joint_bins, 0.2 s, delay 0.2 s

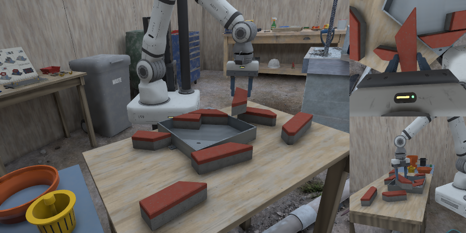R joints -64 17 113 1 50 71, 262 409 131, -1 -1 -100, -14 -99 1, 50. Torso joints 424. Base. Camera 1146 319 416, -90 -18 -39, -17 98 -7

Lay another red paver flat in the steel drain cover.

150 128 127 128 128 165 88 128 128 128 128
